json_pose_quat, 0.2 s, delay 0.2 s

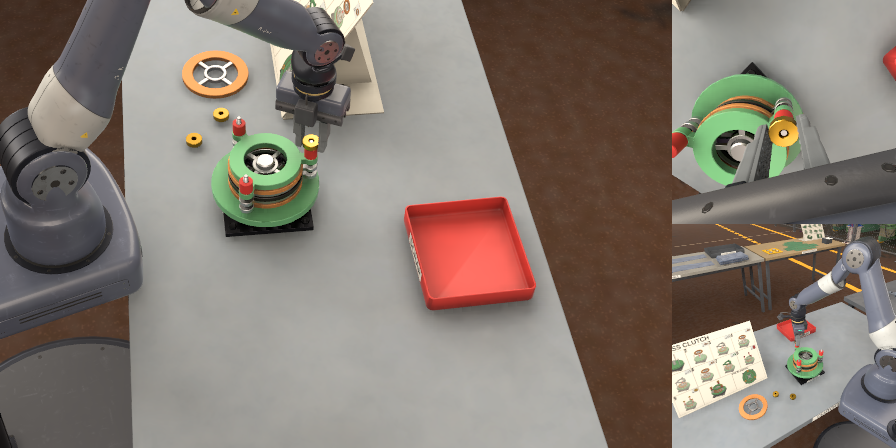R 492 6 943, 0 0 -100, 72 -69 0, 28. Base. Camera -95 -1137 2277, 31 56 -77, 90 -44 5
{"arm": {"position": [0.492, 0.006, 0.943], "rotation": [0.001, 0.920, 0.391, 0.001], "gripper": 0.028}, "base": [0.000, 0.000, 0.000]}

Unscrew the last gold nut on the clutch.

{"arm": {"position": [0.492, 0.007, 0.943], "rotation": [0.004, 0.685, 0.728, 0.002], "gripper": 0.000}}
